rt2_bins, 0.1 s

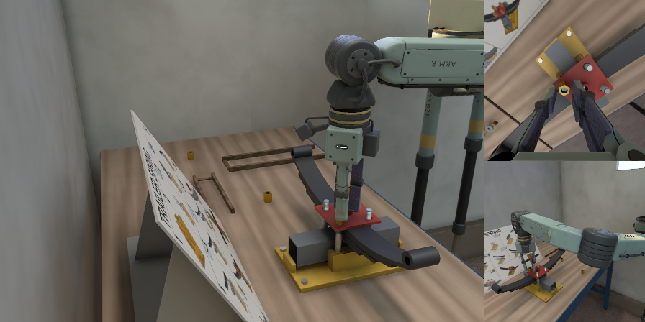R 757 170 137, 0 1 -100, -84 -54 -1, 27. Base. Camera 1268 666 515, -49 -78 -39, -84 54 -3

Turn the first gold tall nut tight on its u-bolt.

0 128 127 128 128 129 169 198 128 128 128
